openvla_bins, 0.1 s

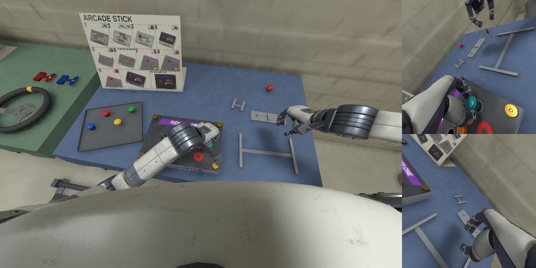R 320 -23 563, 0 47 88, -20 -86 46, 32, tips 15 23 124, 24 70 125, 6 71 125, -10 40 66, -21 39 59. L 32 40 596, 0 47 88, -62 69 -37, 27, tips 15 -27 124, 23 -69 125, 6 -69 125, -10 -43 56, -22 -42 51. Base. Head -3 62. Camera 648, 0 -47 -88

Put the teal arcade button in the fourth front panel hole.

128 128 128 128 128 128 85 128 128 128 128 128 128 128 128 128 128 128 128 128 128 128 128 128 128 128 128 128 33 128 128 128 128 128 128 128 128 128 128 128 128 128 128 128 128 128 128 128 128
